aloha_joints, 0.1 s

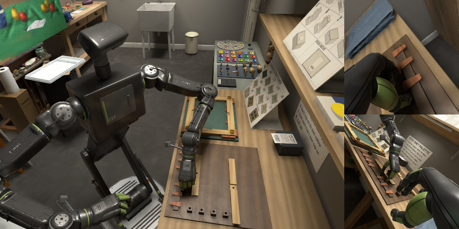R joints 40 77 -58 105 147 -52 -89, 384 -222 151, 8 50 -86, 14 85 51, 36, tips 15 22 124, 24 72 125, 6 72 125, -10 40 66, -22 39 59. L joints 63 45 -92 111 51 -43 21, 417 73 25, 0 0 -100, -57 82 0, 18, tips 15 -24 124, 16 -69 125, 6 -43 74, -10 -40 66, -21 -40 60. Torso joints 443. Base. Camera 840 -385 926, -57 54 -61, 70 71 -3
[1.092, 0.784, -1.600, 1.946, 0.886, -0.744, 0.370, 0.18, 0.015, -0.024, 0.124, 0.016, -0.069, 0.125, 0.006, -0.043, 0.074, -0.010, -0.040, 0.066, -0.021, -0.040, 0.060, 0.707, 1.336, -1.015, 1.840, 2.564, -0.901, -1.554, 0.37, 0.015, 0.022, 0.124, 0.024, 0.072, 0.125, 0.006, 0.072, 0.125, -0.010, 0.040, 0.066, -0.022, 0.039, 0.059, 0.443, 0.000, 0.000, 0.000]

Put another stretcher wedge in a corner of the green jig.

[1.092, 0.784, -1.600, 1.946, 0.885, -0.744, 0.371, 0.14, 0.015, -0.029, 0.124, 0.015, -0.066, 0.125, 0.006, -0.043, 0.074, -0.010, -0.040, 0.066, -0.021, -0.040, 0.060, 0.706, 1.337, -1.015, 1.840, 2.564, -0.901, -1.554, 0.37, 0.015, 0.022, 0.124, 0.024, 0.073, 0.125, 0.006, 0.073, 0.125, -0.010, 0.040, 0.066, -0.021, 0.039, 0.059, 0.443, 0.000, 0.000, 0.000]
